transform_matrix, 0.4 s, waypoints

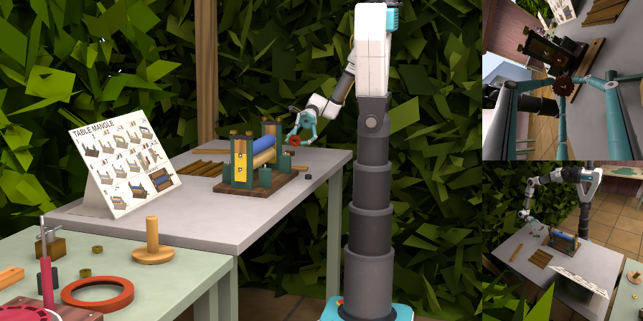R 348 -394 101, 8 94 -34, -5 -34 -94, 41, tips 0 -26 198, 24 14 199, -23 13 199. Base. Camera -250 2086 634, 31 -92 -24, -95 -31 -1
matrix: 0.995 -0.047 0.084 0.348 -0.095 -0.337 0.937 -0.394 -0.016 -0.940 -0.340 0.101; gripper: 0.041; thumb: 0.000 -0.026 0.198; index: 0.024 0.014 0.199; middle: -0.023 0.013 0.199
base: 0.000 0.000 0.000

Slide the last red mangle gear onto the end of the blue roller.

matrix: 0.996 -0.007 0.091 0.368 -0.091 -0.013 0.996 -0.326 -0.005 -1.000 -0.014 0.121; gripper: 0.026; thumb: 0.000 -0.020 0.197; index: 0.011 0.008 0.196; middle: -0.012 0.008 0.196
